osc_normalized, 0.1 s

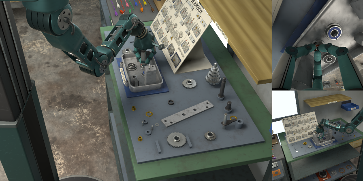R 336 426 916, 0 0 -100, -89 -45 0, 8, tips 0 -15 152, 10 6 150, -10 6 150. Base. Camera 385 -923 1941, -5 75 -66, 100 6 -1

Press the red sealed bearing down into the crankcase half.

[-0.003, -0.009, -0.007, 0.000, 0.000, 0.000, 0.80, 0.000, 0.000, 0.000, 0.008, 0.002, 0.006, -0.009, 0.006, 0.006, 0.000, 0.000, 0.000]
